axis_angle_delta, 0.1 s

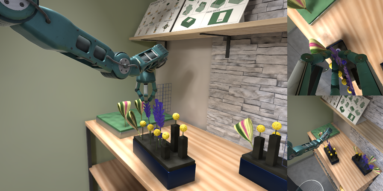R 673 -28 266, 13 4 -99, -6 -100 -5, 19, tips 0 -20 152, 15 9 152, -14 8 152. Base. Camera -170 -468 489, 86 46 -21, 48 -88 1

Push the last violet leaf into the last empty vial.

position: 0.2 0.3 1.5; gripper: 3.4; thumb: 0.0 -0.6 0.1; index: 0.6 0.4 0.1; middle: -0.8 0.4 0.1
base: 0.0 0.0 0.0
